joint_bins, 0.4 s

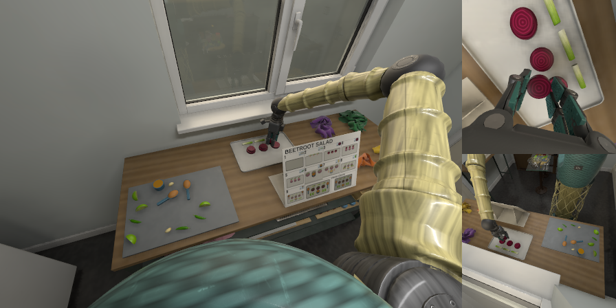R joints 108 46 35 84 -68 -53 -22, 801 -454 92, -1 1 -100, 72 -70 -1, 41. Torso joints 830. Base. Head -15 48. Camera 127 -22 816, 65 -17 -74, -26 -97 0

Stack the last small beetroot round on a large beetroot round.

109 128 136 98 137 127 102 88 128 128 128 128 128 128
